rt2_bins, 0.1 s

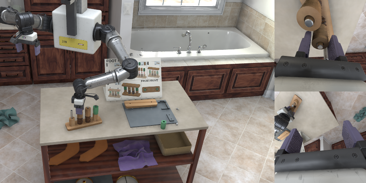R 590 -49 510, 0 0 -100, 0 -100 0, 94. L 517 210 119, 0 -1 -100, 98 18 0, 40. Base. Camera 1970 786 1281, -83 -13 -54, -21 97 9

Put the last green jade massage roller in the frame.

0 128 128 128 128 128 128 0 128 128 132 128 128 128 145 128 128 128
